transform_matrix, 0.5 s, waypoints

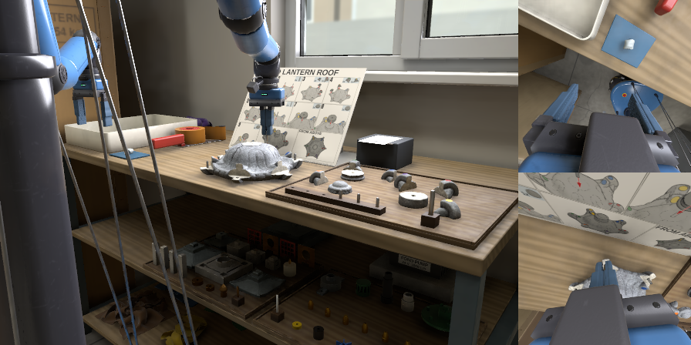R 655 -51 89, 0 0 -100, 16 -99 0, 5. L 438 414 120, 0 0 -100, 0 -100 0, 94. Base. Camera -498 -594 296, 87 43 -25, 44 -90 -1
right matrix: 0.986 0.165 0.001 0.655 0.165 -0.986 0.000 -0.051 0.001 0.000 -1.000 0.089; gripper: 0.005
left matrix: 1.000 0.001 0.001 0.438 0.001 -1.000 0.000 0.414 0.001 0.000 -1.000 0.120; gripper: 0.094
base: 0.000 0.000 0.000

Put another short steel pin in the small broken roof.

right matrix: 0.986 0.164 0.002 0.635 0.164 -0.986 0.000 -0.053 0.002 0.000 -1.000 0.074; gripper: 0.000
